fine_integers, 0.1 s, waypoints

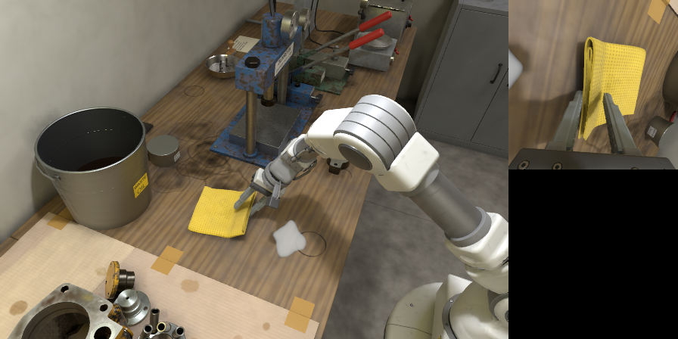R 577 -158 33, 49 10 -87, 85 18 50, 31. Camera 299 471 826, 27 -67 -69, -92 -40 3
57658,-15769,3281,17381,21427,5730,3119

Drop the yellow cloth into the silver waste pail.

57792,-15689,3668,16849,20764,6725,2918
